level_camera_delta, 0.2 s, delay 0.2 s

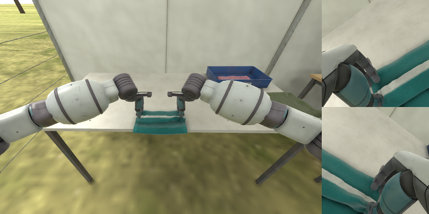R 116 499 567, 0 100 -7, 1 7 100, 29, tips 21 33 153, 30 82 154, 6 83 154. L -124 499 565, 0 100 -7, 0 -7 -100, 27, tips 22 -35 153, 30 -83 154, 6 -82 154. Base. Head 0 39. Camera 555, 0 63 78, 100 0 0

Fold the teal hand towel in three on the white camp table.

R500504510500500500495t500500500i500496500m500499500 L499505510500500500489t500491498i500507498m500505499 B500500500
